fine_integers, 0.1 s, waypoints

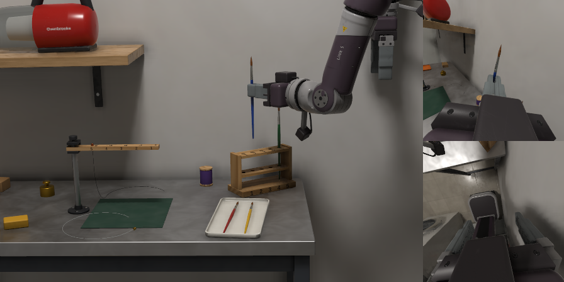R 298 -185 278, 0 0 -100, 0 -100 0, 94. L 583 -159 243, 70 -71 -4, -71 -70 -3, 4. Camera 575 1420 510, 7 -97 -24, -100 -6 -3
29803,-18460,27758,-31400,-3,42,9400,58297,-15885,24293,17880,-7858,17460,426

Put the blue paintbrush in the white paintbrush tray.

29813,-18403,27753,-31412,-2,14,9400,58114,-12072,23727,21511,-11471,16687,0
